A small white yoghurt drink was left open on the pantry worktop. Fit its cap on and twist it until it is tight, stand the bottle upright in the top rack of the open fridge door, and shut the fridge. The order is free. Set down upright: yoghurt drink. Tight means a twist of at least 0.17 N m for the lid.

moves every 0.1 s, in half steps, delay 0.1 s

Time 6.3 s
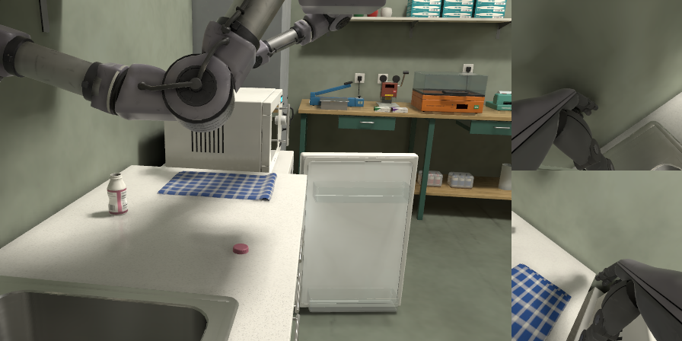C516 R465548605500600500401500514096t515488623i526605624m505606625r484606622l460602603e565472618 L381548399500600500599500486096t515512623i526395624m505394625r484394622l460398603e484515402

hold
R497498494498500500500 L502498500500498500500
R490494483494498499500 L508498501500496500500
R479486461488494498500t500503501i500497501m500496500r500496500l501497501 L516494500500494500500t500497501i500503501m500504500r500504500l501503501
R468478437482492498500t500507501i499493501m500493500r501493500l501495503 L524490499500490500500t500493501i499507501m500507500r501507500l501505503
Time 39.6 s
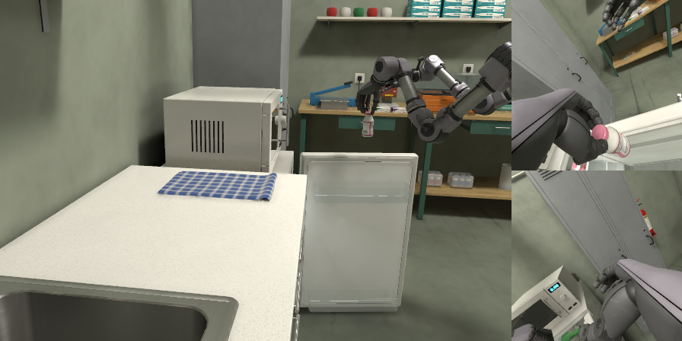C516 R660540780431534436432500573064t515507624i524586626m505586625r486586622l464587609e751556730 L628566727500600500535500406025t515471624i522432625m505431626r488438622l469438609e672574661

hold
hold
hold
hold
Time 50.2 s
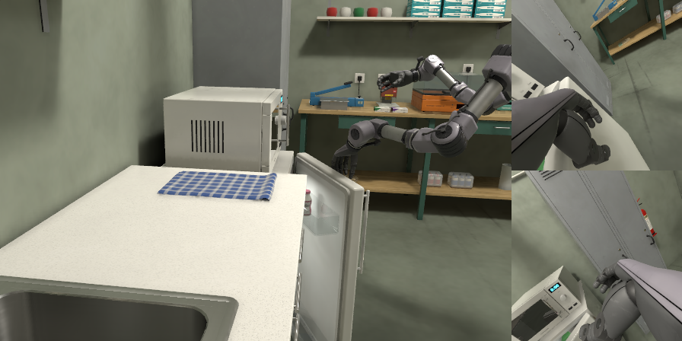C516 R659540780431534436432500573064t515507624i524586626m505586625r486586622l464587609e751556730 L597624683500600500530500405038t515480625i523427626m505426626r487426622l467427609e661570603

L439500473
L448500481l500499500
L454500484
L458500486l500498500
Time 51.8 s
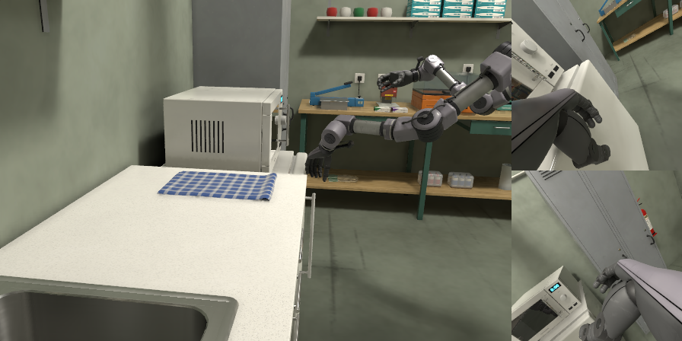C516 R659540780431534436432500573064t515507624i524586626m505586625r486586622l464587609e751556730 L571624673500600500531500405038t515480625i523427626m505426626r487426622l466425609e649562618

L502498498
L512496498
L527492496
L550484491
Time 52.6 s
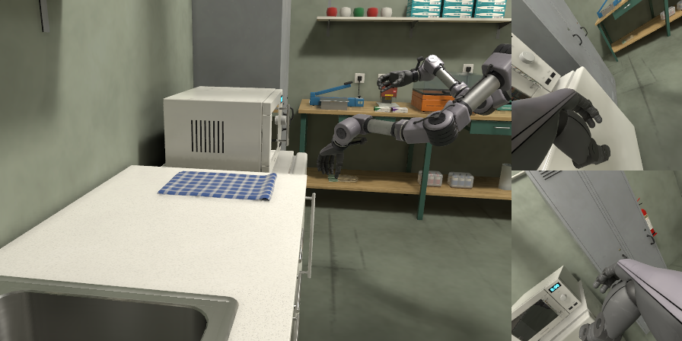C516 R659540780431534436432500573064t515507624i524586626m505586625r486586622l464587609e751556730 L584620671499600500531500405038t515480625i523427626m505426626r487426622l466426609e654560598

L537488497
L516494498
hold
hold
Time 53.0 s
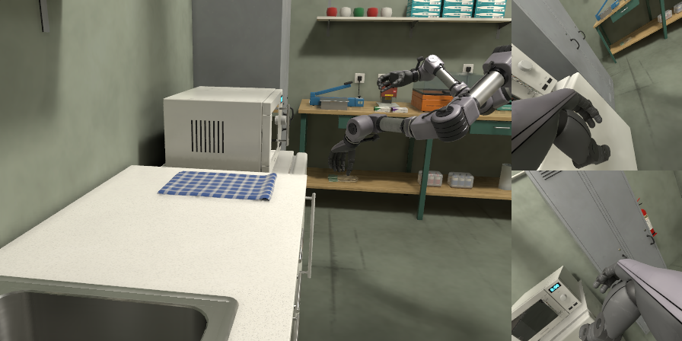C516 R659540780431534436432500573064t515507624i524586626m505586625r486586622l464587609e751556730 L593617670499600500531500405038t515480625i523427626m505426626r487426622l466426609e655555589

hold
hold
hold
hold
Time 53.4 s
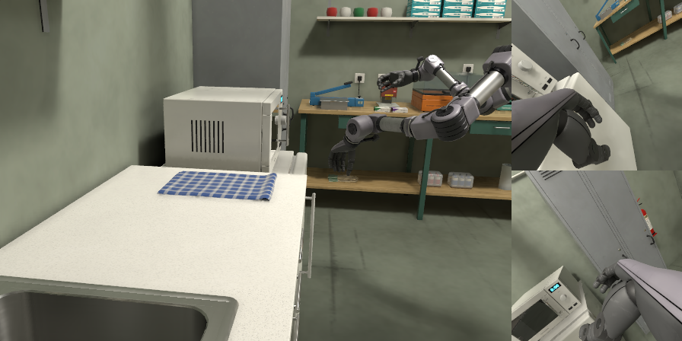C516 R659540780431534436432500573064t515507624i524586626m505586625r486586622l464587609e751556730 L593617670500600500531500405038t515480625i523427626m505426626r487426622l466426609e655554589

hold
hold
hold
hold
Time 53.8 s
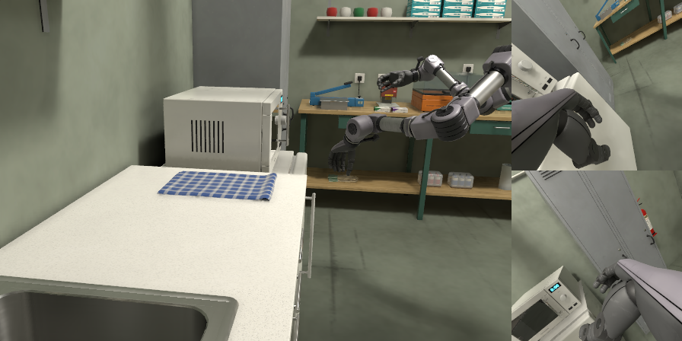C516 R659540780431534436432500573064t515507624i524586626m505586625r486586622l464587609e751556730 L593617670500600500531500405038t515480625i523427626m505426626r487426622l466426609e655554589

done
